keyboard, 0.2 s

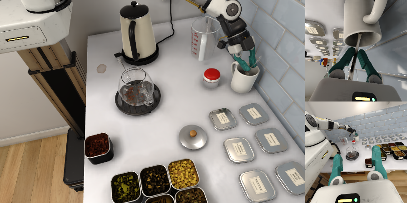R -459 210 268, 96 8 28, 29 -7 -96, 72. L 298 464 513, 42 76 -50, 89 -23 39, 7. Camera 587, -6 78 63, 100 7 0

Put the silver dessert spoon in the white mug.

L> f6 w3 x6
